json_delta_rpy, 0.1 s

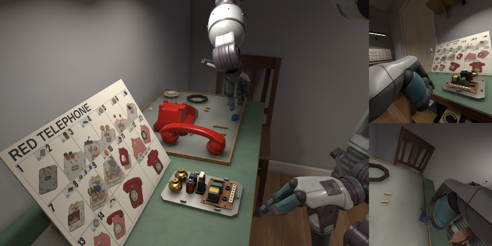R 370 -373 82, -5 -2 -100, -89 -46 5, 22, tips 21 29 153, 22 88 155, 9 55 93. L 578 148 45, 61 -37 -70, -79 -24 -56, 0, tips 29 -54 100, 26 -59 153, 8 -54 93. Base. Camera 925 523 503, -31 -84 -44, -94 34 1

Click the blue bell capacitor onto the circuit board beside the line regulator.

{"right": {"position": {"x": 0.5, "y": 0.0, "z": -10.3}, "rotation": {"roll": -0.1, "pitch": -0.1, "yaw": -0.3}}}
